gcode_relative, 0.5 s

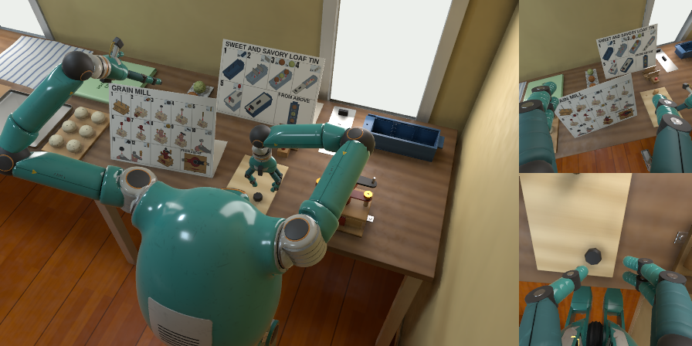R 367 -4 93, -1 -1 -100, 15 -99 1, 47, tips 0 -33 146, 12 32 147, -12 31 146. L 341 365 512, 79 -7 -61, -22 -96 -18, 126, tips 0 75 145, 12 -74 147, -12 -74 147. Base. Camera -520 -388 1338, 58 26 -77, 36 -93 -4

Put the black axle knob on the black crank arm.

T1 G91 G1 X-5.6 Y17.3 Z-14.6 A-0.2 B0.0 C9.0 S47.4
